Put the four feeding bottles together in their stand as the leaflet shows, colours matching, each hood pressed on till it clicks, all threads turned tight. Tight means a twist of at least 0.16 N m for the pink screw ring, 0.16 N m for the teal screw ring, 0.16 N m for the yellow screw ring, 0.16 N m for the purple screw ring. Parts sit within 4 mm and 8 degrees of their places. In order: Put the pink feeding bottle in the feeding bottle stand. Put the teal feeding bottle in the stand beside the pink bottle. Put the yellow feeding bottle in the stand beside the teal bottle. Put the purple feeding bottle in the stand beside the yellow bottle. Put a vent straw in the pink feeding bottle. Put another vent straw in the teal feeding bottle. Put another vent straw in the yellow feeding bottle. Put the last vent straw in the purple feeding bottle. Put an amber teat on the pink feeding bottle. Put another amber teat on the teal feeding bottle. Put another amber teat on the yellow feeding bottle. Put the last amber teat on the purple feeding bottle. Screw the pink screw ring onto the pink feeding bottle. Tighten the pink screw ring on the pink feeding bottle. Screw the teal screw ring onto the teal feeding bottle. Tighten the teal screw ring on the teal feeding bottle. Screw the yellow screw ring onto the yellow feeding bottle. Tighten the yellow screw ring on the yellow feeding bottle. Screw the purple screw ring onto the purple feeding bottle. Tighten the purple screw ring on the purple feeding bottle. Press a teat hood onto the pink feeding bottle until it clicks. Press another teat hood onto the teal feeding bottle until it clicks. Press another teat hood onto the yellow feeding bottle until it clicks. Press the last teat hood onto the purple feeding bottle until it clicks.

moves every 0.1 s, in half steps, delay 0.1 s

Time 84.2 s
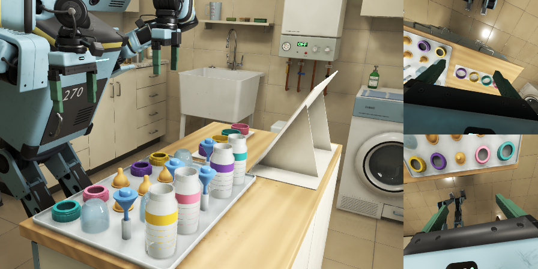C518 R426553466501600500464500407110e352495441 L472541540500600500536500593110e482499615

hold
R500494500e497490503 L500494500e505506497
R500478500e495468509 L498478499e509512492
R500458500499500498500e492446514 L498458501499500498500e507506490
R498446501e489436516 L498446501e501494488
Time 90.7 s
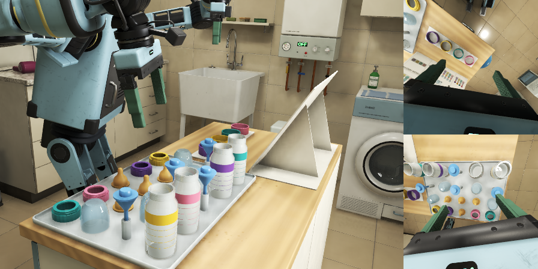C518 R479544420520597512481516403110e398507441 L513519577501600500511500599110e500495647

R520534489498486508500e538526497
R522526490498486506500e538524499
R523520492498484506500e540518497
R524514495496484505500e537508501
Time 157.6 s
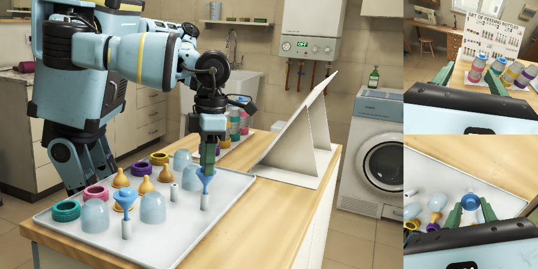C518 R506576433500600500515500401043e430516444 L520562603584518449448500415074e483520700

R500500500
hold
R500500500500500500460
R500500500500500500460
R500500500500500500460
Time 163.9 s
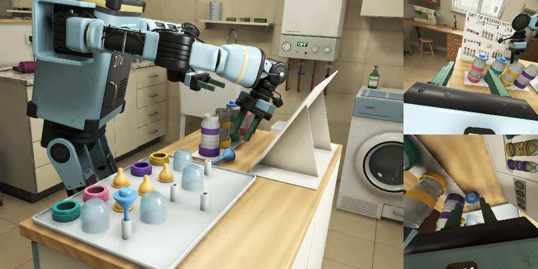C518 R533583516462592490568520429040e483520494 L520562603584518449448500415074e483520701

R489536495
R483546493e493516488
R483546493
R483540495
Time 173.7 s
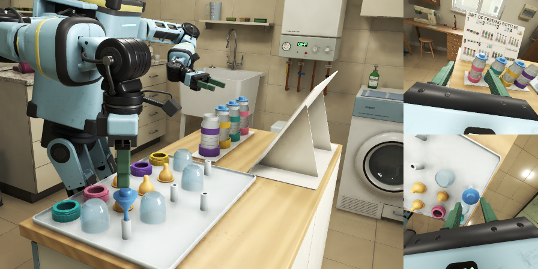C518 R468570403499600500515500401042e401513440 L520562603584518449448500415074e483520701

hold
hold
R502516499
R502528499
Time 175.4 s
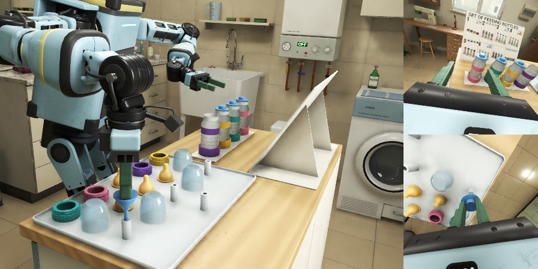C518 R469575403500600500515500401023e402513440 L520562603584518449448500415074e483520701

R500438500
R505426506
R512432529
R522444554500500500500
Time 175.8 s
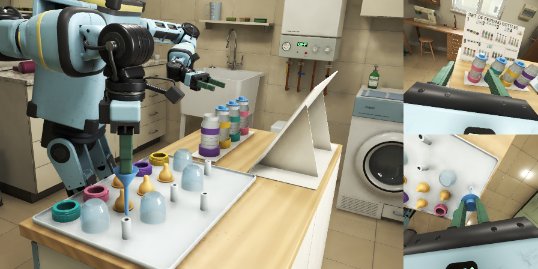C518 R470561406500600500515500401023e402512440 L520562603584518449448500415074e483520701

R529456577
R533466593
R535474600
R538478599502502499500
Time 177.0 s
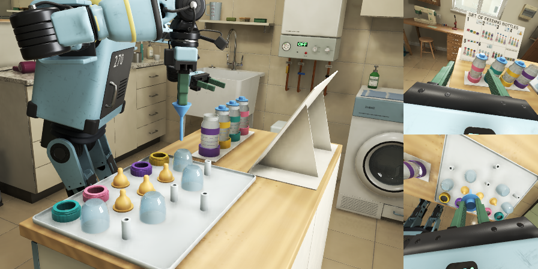C518 R492545468500600500514500401023e422510442 L520562603584518449448500415074e483520701

R535484600
R535484600
R537484602
R537486602e579484538
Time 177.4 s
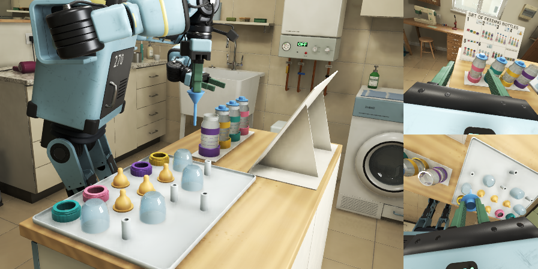C518 R500542490499600499514500401023e439508448 L520562603584518449448500415074e483520701

R537486601
R535488600
R533494593502500499500
R528498581
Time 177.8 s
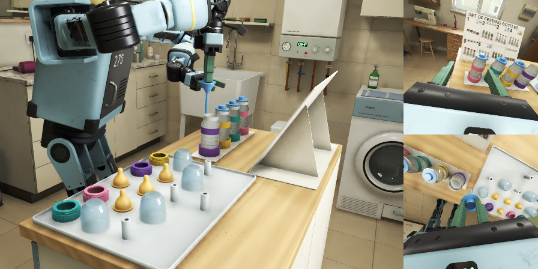C518 R507539511499600500515500401023e456506458 L520562603584518449448500415074e483520701

R519504558
R511508532
R504508514
hold
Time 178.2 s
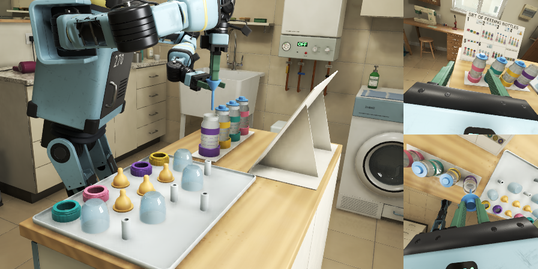C518 R510540520500600500514500401023e462506463 L520562603584518449448500415074e483520701

hold
hold
hold
R498516501499500498500
R495534503e493508494
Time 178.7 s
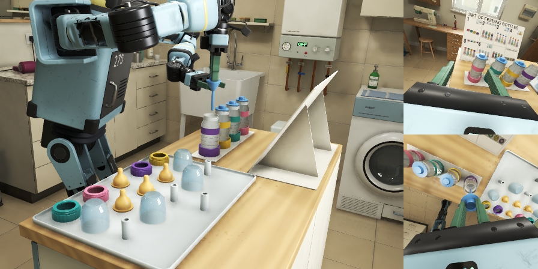C518 R510542520501600500514500401023e462507463 L520562603584518449448500415074e483520701

R495558503e492518491
R496572501
R498576499
R500566500
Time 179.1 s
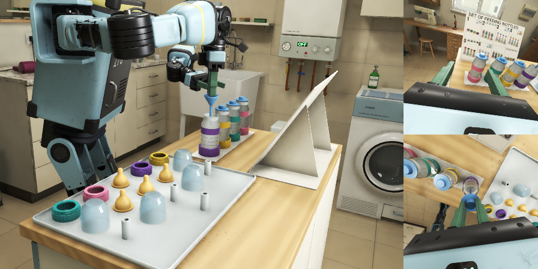C518 R509556520501600500514500401023e460512461 L520562603584518449448500415074e483520701

R500550500501500498500
R498536499
R498526499
R500522500
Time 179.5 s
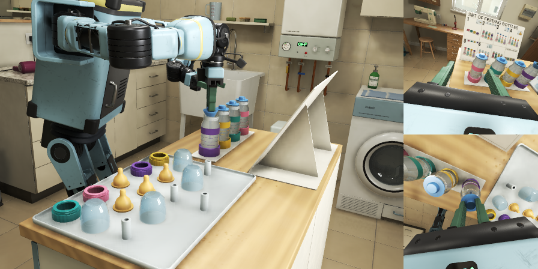C518 R509565520501600500514500401023e460516461 L520562603584518449448500415074e483520701

R500512500
hold
hold
R502504499499500502500
R506506500
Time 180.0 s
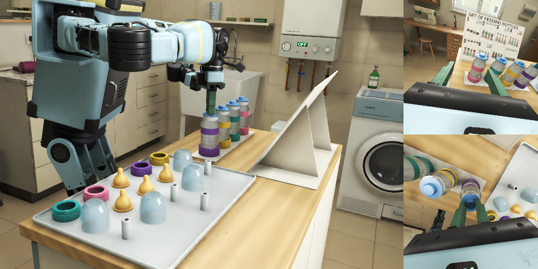C518 R509566520501600500514500401023e460517461 L520562603584518449448500415074e483520701

R504506499
R502506499500500500515
hold
hold
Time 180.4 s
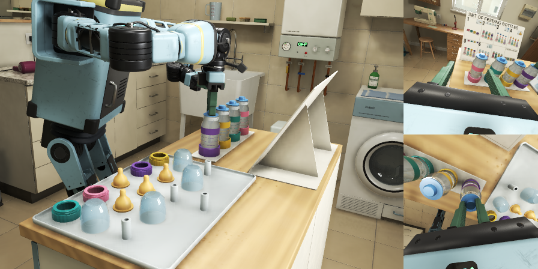C518 R510567520500600500514500401036e460517461 L520562603584518449448500415074e483520701

hold
R501502498
R499488498
R496474493
R486466471
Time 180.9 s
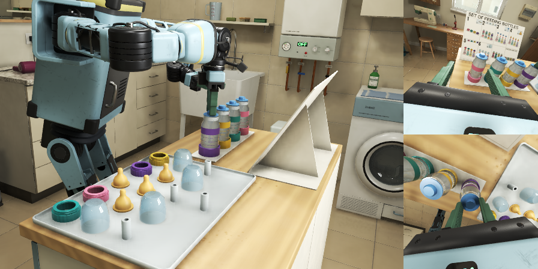C518 R510564519501600500514500401038e460516461 L520562603584518449448500415074e483520701

R470472445500500500515
R455486424e432488449
R450500414e418492447
R447510410e410498451
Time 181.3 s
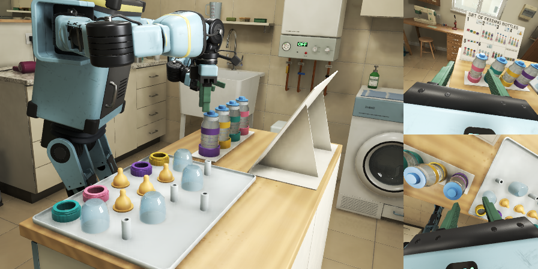C518 R500561502501600500514500401053e446514451 L520562603584518449448500415074e483520701

R449516410499500502500
R449524410
R449528412
R451538417
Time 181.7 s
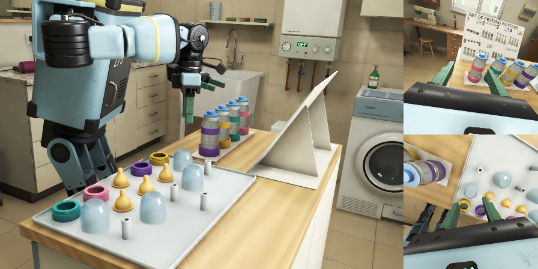C518 R490566485500600500514500401053e426515443 L520562603584518449448500415074e483520701

R454550422
R464560437
R475564457
R488552478
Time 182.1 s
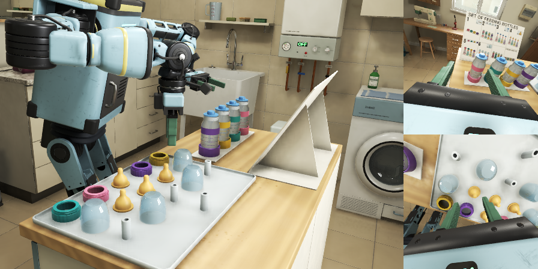C518 R482578472500600500514500401053e412515441 L520562603584518449448500415074e483520701

R494534492
R498516499
hold
hold
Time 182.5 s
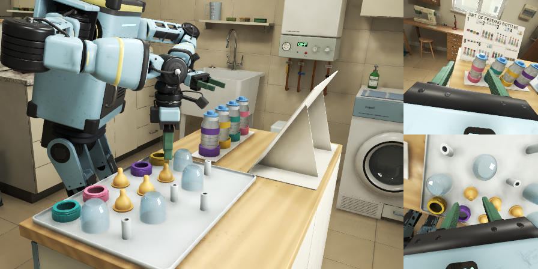C518 R482583471500600500514500401053e412516441 L520562603584518449448500415074e483520701

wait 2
R500520500
R498540499
R496556499
R498562499
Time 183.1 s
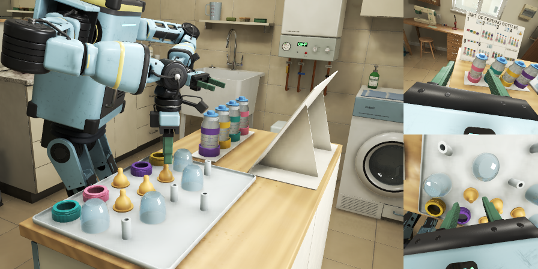C518 R482588471500600500514500401053e413518441 L520562603584518449448500415074e483520701

R498554501
R498538501
R498518499
hold
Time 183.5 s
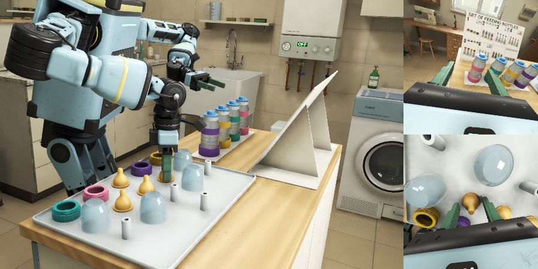C518 R481599471500600500514500401053e414520441 L520562603584518449448500415074e483520701

hold
R500500500500498500460
R500500500500498500460
R500500500500500500460
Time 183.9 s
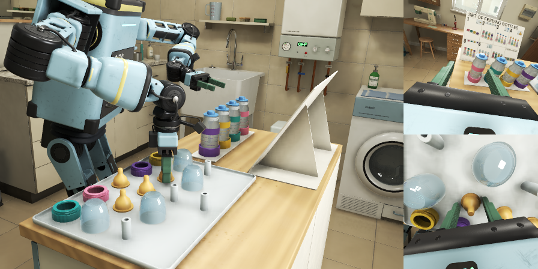C518 R481599471500600500515500401053e414520441 L520562603584518449448500415074e483520701

hold
R500500500500500500460
R500500500500500500490
R500500500500500500490
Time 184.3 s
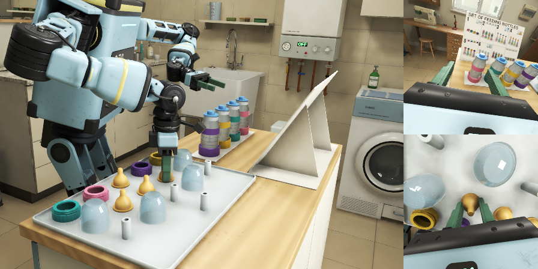C518 R481599471500600500515500401035e414520441 L520562603584518449448500415074e483520701

R500500500500500500490
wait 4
R502480501
R501456502
R504428507
R511406514
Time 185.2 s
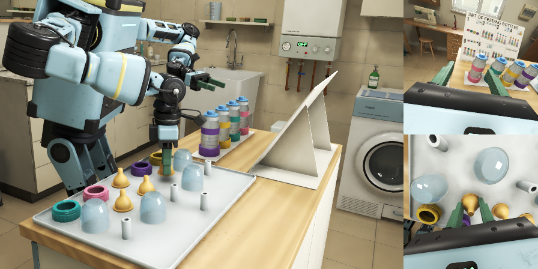C518 R482590471501600500515500401035e413518441 L520562603584518449448500415074e483520701

R517398526
R524402540e534484504
R531416557
R540428570
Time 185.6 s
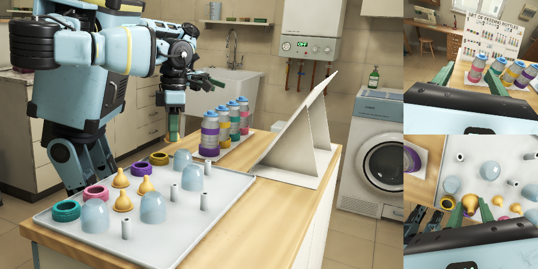C518 R487567482500600500515500401035e419515441 L520562603584518449448500415074e483520701

R547448582
R551462590500502500500
R552476594e598494537
R551484596e595492545
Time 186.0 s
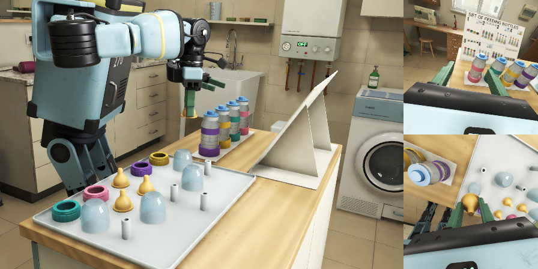C518 R496560498500600499514500401035e439514448 L520562603584518449448500415074e483520701

R552490599e595494553
R552492599
R553494597
R553494597
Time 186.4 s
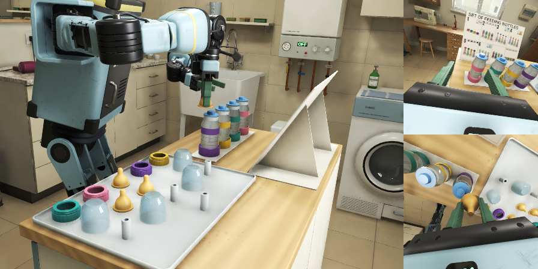C518 R509558522499600499514499401035e460513461 L520562603584518449448500415074e483520701

R553494597
R551492596e569490579
R551492596e561488583
R551492596e555492589
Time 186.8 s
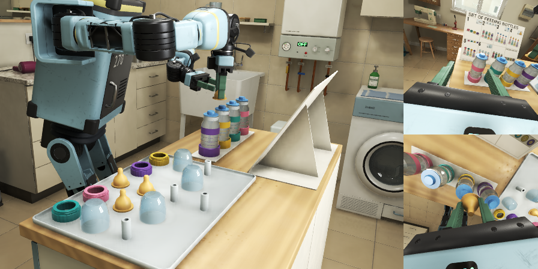C518 R519556540499600499514500401035e475512478 L520562603584518449448500415074e483521701

R553492597e550492594
R553496597e544494598
R553500597e537496602
R553502595e527494606
